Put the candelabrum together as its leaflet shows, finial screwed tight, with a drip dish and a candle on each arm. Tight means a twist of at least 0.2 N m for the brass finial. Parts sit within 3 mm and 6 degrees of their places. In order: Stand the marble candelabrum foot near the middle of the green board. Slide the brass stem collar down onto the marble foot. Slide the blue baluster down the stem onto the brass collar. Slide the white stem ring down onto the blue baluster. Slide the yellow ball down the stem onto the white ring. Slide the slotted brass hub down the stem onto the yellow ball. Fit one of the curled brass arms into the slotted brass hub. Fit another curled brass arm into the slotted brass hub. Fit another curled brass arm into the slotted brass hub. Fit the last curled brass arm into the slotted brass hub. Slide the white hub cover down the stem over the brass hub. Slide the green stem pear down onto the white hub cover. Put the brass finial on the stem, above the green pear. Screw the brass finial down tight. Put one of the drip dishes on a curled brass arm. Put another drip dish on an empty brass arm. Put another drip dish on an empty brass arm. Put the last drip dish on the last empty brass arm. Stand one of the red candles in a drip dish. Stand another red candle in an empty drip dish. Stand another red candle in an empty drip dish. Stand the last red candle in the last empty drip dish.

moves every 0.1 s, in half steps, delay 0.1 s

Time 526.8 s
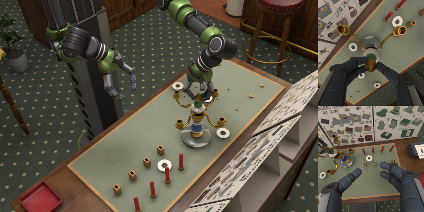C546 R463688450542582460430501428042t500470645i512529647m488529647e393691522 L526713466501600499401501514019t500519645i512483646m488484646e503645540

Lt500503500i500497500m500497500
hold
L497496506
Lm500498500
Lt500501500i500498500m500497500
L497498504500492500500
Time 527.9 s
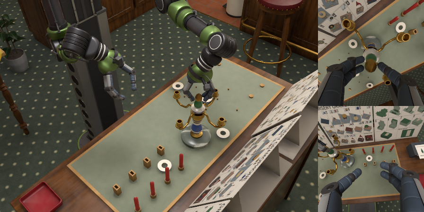C546 R463688450541582461430501428042t500470645i512529647m488529647e393691522 L527713466501600501406501466030t500524646i512477647m488477647e500657548

L497496504498354502500
L498498502498352502500
L498498502498352502500
L498498502498356500500
L498498500496366499500
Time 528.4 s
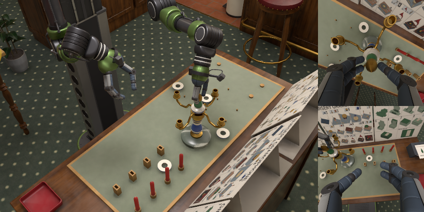C546 R463688450541582461430501428042t500470645i512529647m488529647e393691522 L527713466499600501482501402030t500524646i512477647m488477647e491671559

L500496500496404497500
L500498500496446497500
L500498502
Lt500495500i500504500m500505500
Li500505500
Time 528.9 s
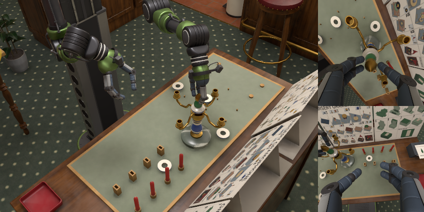C546 R463688450541582461430501428042t500470645i512529647m488529647e393691522 L527713466500600499524499403028t500523646i512478647m488478647e487674561

Lt500494500i500505500m500506500
Lt500499500i500505500m500506500
Li500505500m500506500
Lt500497499i500501499m500502499
Lt500484494i500509496m500510496
Lt500472486i500518492m500519491
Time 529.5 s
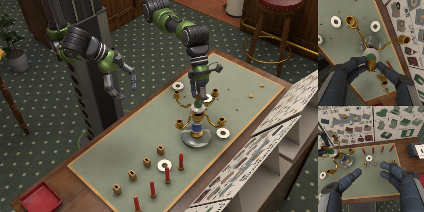C546 R463688450541582461430501428042t500470645i512529647m488529647e393691522 L527713466500600499524499403020t500520646i512483647m488483647e487674561

L499498504500504500500t500465480i500525488m500526487
L499498504500518500500t500467481
L499496506500538500500t500468482
L497496506500556500500
L497496506500570500500
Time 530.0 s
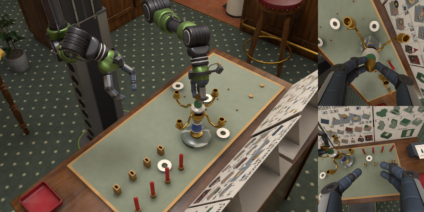C546 R463688450541582461430501428042t500470645i512529647m488529647e393691522 L527713466500600500513500401016t500517644i512484646m488484646e489673561

L497496506500578500500
L497496506500580500500
L497496506500582502500
L497496506498580502500
L499496506498576502500
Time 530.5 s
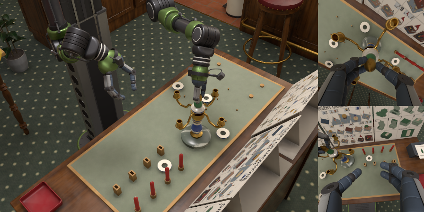C546 R463688450541582461430501428042t500470645i512529647m488529647e393691522 L526713466501600501461501408016t500517644i512484646m488485646e494669557

L499496506498566502500
L499496504500546500500
Li500527488m500522489
hold
hold
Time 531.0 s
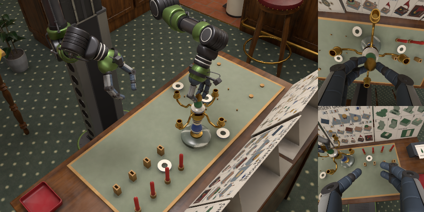C546 R463688450541582461430501428042t500470645i512529647m488529647e393691522 L526713466500600500432501427016t500517644i512482646m488486646e496666554

hold
Lt500476488i500521491m500517492
Lt500491497i500508498m500506498
Lt500501500i500499500m500499500
Lt500502500i500498500m500498500
Lt500503500i500497500m500497500
Lt500503500i500496500m500497500
